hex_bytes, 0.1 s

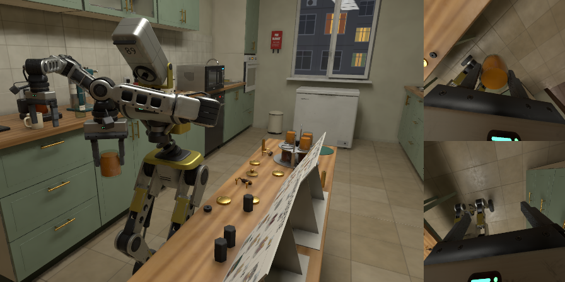R -652 256 1098, 0 100 0, -91 0 41, 110. L -293 297 781, 0 100 0, -98 0 -19, 57. Base. Camera 557, 0 29 96, 100 -1 0

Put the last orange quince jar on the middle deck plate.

8008008008008008000008008008008008008009277CD800800
